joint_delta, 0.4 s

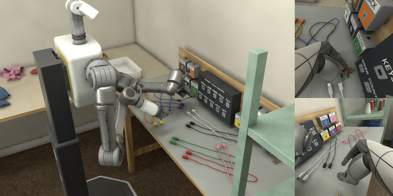R joints -6 12 -56 128 -56 -101 128, 420 -141 922, 69 18 -70, 26 -97 0, 12, tips 15 31 134, 17 70 136, 7 47 80, -11 44 71. L joints 38 -1 -47 81 -8 -103 162, 677 -22 895, 62 -31 -72, 2 -91 40, 1, tips 17 -38 133, 20 -62 135, 7 -49 67, -11 -47 60. Torso joints 790. Base. Camera -283 -1442 1916, 36 78 -52, 89 -45 -4

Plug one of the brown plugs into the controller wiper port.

R499501500500500501501501t501500500i500501500m500500500r500499500 L529504487436537540542499t505466483i504535481m500500501r500501500 B500500500
